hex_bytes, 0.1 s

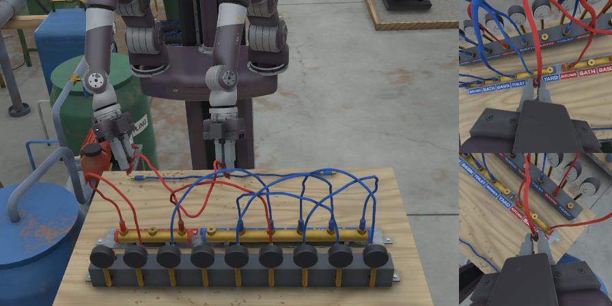R -312 873 1238, 29 85 -43, -66 -15 -74, 13. L -56 871 1195, 0 88 -47, -90 20 38, 12. Base. Camera 1084, -3 57 82, 100 5 0

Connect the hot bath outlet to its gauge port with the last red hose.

8127FF8757F8872857FF689886787D80487177EFF3800800800
